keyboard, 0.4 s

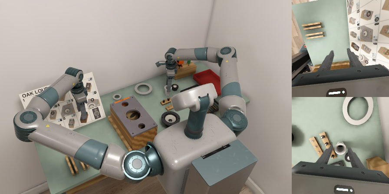R 177 1117 1322, 0 100 -1, -1 1 100, 64. L -327 1003 954, 0 100 0, -51 0 86, 56. Base. Camera 1990, 1 68 74, 100 -2 0

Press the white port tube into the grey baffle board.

R> x46
